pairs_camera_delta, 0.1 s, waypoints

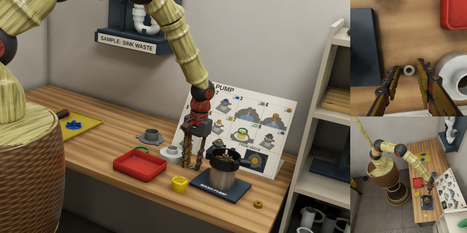R 62 169 1384, -11 93 35, -84 -28 47, 34. Base. Camera 666, 11 -93 -36

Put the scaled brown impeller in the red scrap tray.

position x=+3 y=-28 z=-11 rotation rx=-0.1 ry=-0.3 rz=+0.0 | base forward=+0 left=-1 turn_left=+0.0
